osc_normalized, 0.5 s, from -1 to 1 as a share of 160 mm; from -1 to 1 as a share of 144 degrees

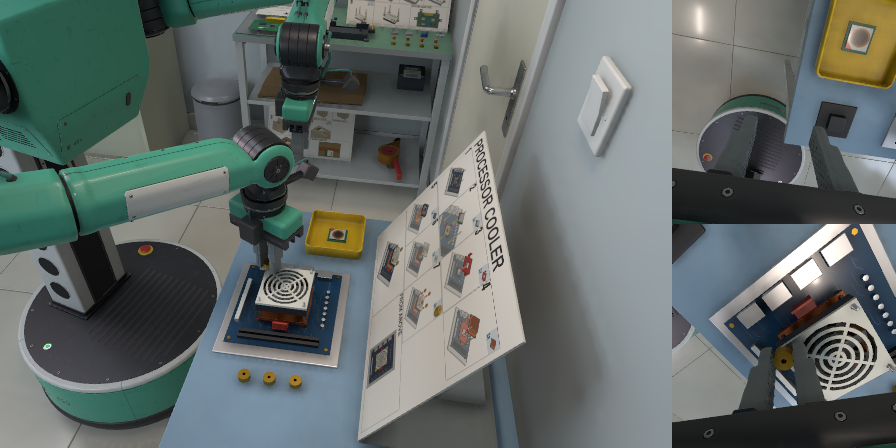R 609 -174 78, 0 -1 -100, 98 -20 1, 17. L 552 73 139, 0 -1 -100, 26 -97 1, 48. Camera 909 -684 675, -26 71 -66, 93 37 4

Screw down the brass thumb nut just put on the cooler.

[-0.002, 0.004, 0.002, -0.003, 0.004, 0.381, 0.42, 0.000, 0.000, 0.000, 0.000, 0.000, 0.000, 0.12]
